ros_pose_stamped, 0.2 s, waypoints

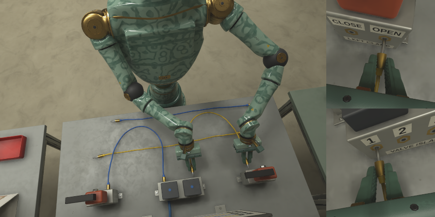R 571 66 57, 66 10 -74, 0 -99 -14, 15. L 574 329 57, 61 5 -79, -1 -100 -6, 15. Base. Camera 707 -40 1083, -41 1 -91, 13 99 -5
right_pose: {position: {x: 0.5713, y: 0.0660, z: 0.0573}, orientation: {x: -0.933, y: 0.026, z: -0.354, w: 0.064}}
right_gripper: {position: 0.0145}
left_pose: {position: {x: 0.5736, y: 0.3290, z: 0.0575}, orientation: {x: -0.946, y: 0.014, z: -0.323, w: 0.029}}
left_gripper: {position: 0.0146}
base: {forward: 0.0000, left: 0.0000, turn_left: 0.000}

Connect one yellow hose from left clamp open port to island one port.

right_pose: {position: {x: 0.5768, y: 0.0668, z: 0.0578}, orientation: {x: -0.933, y: 0.026, z: -0.354, w: 0.065}}
right_gripper: {position: 0.0000}
left_pose: {position: {x: 0.5791, y: 0.3294, z: 0.0578}, orientation: {x: -0.946, y: 0.014, z: -0.323, w: 0.030}}
left_gripper: {position: 0.0000}
base: {forward: -0.0001, left: 0.0000, turn_left: 0.000}
